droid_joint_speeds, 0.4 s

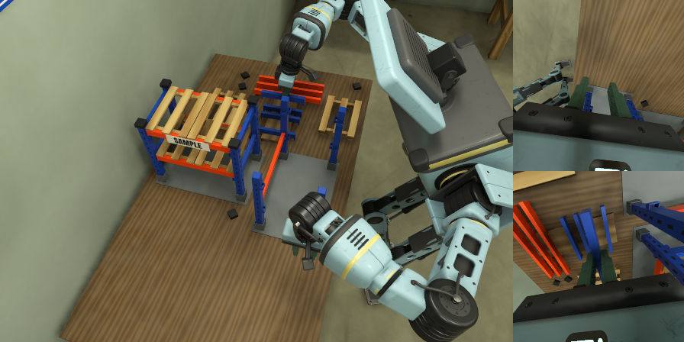R joints 144 61 -107 117 97 -87 -106, 469 -301 200, 11 -3 -99, 33 95 1, 11. L joints 145 57 -105 108 106 -93 -60, 476 300 232, 0 1 -100, 94 -35 0, 35. Torso joints 383. Base. Camera 580 713 1198, 0 -58 -82, -100 5 -4

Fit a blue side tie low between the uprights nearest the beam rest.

[0.28, -0.31, 0.30, 0.28, 0.46, -0.22, 0.64, 1.00, 0.00, 0.00, 0.00, 0.00, 0.00, 0.00, 0.00, 0.69, 0.000, 0.000, 0.000, 0.000]
